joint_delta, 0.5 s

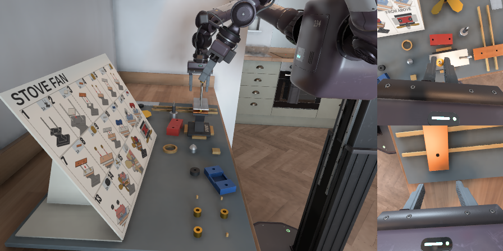R joints 125 52 -133 110 -70 14 -127, 456 -281 93, 0 0 -100, 100 -1 0, 62. L joints 127 28 -105 123 -69 2 -9, 455 32 217, 44 -12 -89, -26 -96 0, 14. Torso joints 776. Base. Camera 499 789 381, 0 -91 -40, -100 -2 5

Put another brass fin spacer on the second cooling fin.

L493501495503504489500486 B500500500
